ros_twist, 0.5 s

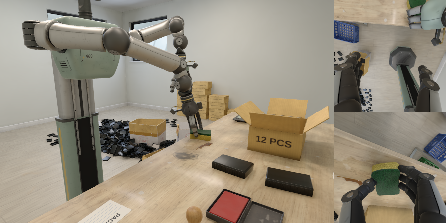R 584 180 34, 22 15 -96, -46 89 3, 45, tips 0 -38 145, 23 26 147, 0 26 147, -23 25 147. L 428 287 218, 0 0 -100, 0 -100 0, 126, tips 0 76 145, 23 -74 147, 0 -74 147, -23 -74 147. Camera 1036 -655 340, -58 78 -22, 81 59 -1

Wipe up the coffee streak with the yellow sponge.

right_twist: {linear: {x: 0.004, y: -0.059, z: -0.008}, angular: {x: 0.00, y: 0.00, z: 0.00}}
right_gripper: {position: 0.030}
right_thumb: {thumb_x: 0.000, thumb_y: 0.000, thumb_z: 0.000}
right_index: {index_x: 0.000, index_y: 0.000, index_z: 0.000}
right_middle: {middle_x: 0.000, middle_y: 0.000, middle_z: 0.000}
right_ring: {ring_x: 0.000, ring_y: 0.000, ring_z: 0.000}
left_twist: {linear: {x: 0.000, y: -0.001, z: 0.000}, angular: {x: 0.00, y: 0.00, z: 0.00}}
left_gripper: {position: 0.126}
left_thumb: {thumb_x: 0.000, thumb_y: 0.000, thumb_z: 0.000}
left_index: {index_x: 0.000, index_y: 0.000, index_z: 0.000}
left_middle: {middle_x: 0.000, middle_y: 0.000, middle_z: 0.000}
left_ring: {ring_x: 0.000, ring_y: 0.000, ring_z: 0.000}
